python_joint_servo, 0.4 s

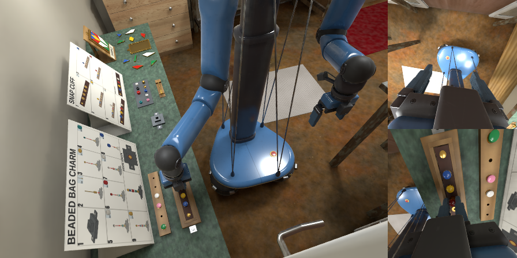R joints 40 2 94 0 -95 -44, 360 -454 42, 0 0 -100, 7 -100 0, 16. L joints -25 -17 130 0 -113 25, 293 115 143, 0 0 -100, 0 -100 0, 94. Torso joints 771. Base. Camera 668 -386 817, -57 4 -82, 22 97 -11
right.servo_j([0.706, 0.030, 1.633, 0.002, -1.662, -0.773])
right.gripper.move(0.016)
left.servo_j([-0.440, -0.301, 2.269, 0.000, -1.969, 0.440])
left.gripper.move(0.094)
torso.move(0.771)
base.move(0.000, 0.000, 0.000)

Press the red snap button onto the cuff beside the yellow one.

right.servo_j([0.706, 0.032, 1.591, 0.002, -1.622, -0.773])
right.gripper.move(0.009)
left.servo_j([-0.441, -0.299, 2.268, 0.000, -1.970, 0.441])
